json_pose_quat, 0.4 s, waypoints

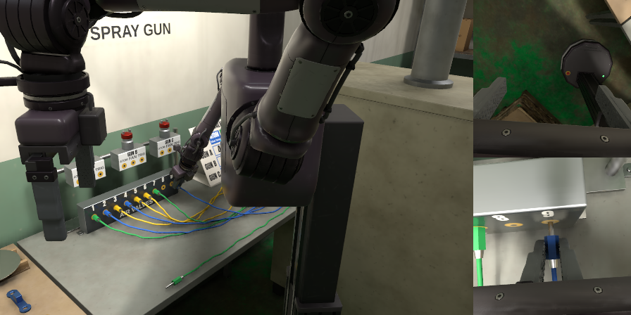R 296 -686 69, 35 -35 -87, -70 -71 0, 16. L 330 390 605, 0 0 -100, 0 -100 0, 110. Base. Camera 170 815 846, -8 -91 -40, -100 7 3
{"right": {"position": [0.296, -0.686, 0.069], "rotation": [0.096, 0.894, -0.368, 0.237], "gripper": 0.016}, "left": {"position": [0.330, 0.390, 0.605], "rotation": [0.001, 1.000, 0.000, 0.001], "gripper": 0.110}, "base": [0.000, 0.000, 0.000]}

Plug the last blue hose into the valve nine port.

{"right": {"position": [0.314, -0.703, 0.070], "rotation": [0.097, 0.893, -0.369, 0.238], "gripper": 0.000}, "left": {"position": [0.330, 0.392, 0.604]}, "base": [0.000, 0.000, -0.001]}
